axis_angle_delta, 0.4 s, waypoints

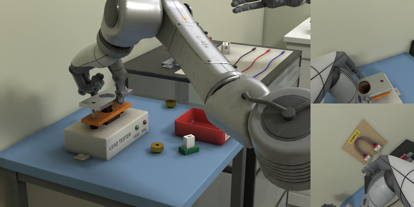R 611 -288 230, 34 93 -11, 92 -35 -14, 104, tips 9 -10 133, 25 112 135, 7 113 135, -11 113 131. L 804 157 100, -2 -37 -93, -100 4 0, 27, tips 13 -19 134, 17 -78 135, 6 -47 75, -11 -44 67. Camera 343 1008 443, 36 -86 -35, -92 -38 -1

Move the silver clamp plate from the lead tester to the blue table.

right position: 0.0 -0.1 0.0
left position: -1.4 -4.9 2.6; rotation: 0.16 0.63 -0.76 0.6; gripper: 1.2; thumb: 0.1 -1.8 -0.3; index: 0.2 1.7 -0.4; middle: 0.1 0.0 -0.5; ring: 0.0 -0.1 -0.5
